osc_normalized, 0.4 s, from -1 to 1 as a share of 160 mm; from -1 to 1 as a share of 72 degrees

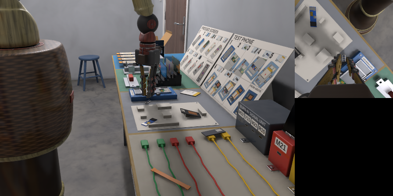R 486 141 853, 0 0 -100, -79 61 0, 20. Camera 377 -912 1217, 10 93 -35, 99 -10 0

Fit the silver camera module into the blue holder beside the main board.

[0.003, 0.011, -0.133, 0.000, 0.000, 0.000, 0.70]
